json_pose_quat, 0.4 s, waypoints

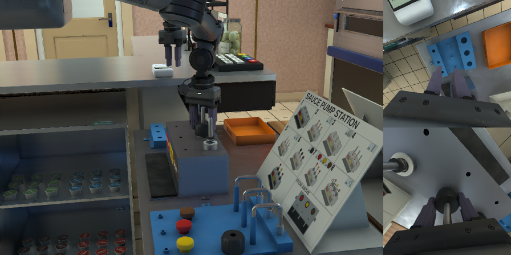R 455 -5 145, 0 0 -100, -78 63 0, 51. L 416 385 275, 0 0 -100, 86 -51 0, 26. Base. Camera 217 -1286 561, 15 94 -31, 99 -16 -2
{"right": {"position": [0.455, -0.005, 0.145], "rotation": [0.002, -0.432, 0.902, 0.001], "gripper": 0.051}, "left": {"position": [0.416, 0.385, 0.275], "rotation": [0.001, -0.868, -0.497, 0.000], "gripper": 0.026}, "base": [0.000, 0.000, 0.000]}

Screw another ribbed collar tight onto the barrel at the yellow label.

{"right": {"position": [0.455, -0.007, 0.145], "rotation": [0.001, -0.138, 0.990, 0.000], "gripper": 0.046}, "left": {"position": [0.416, 0.384, 0.275]}}
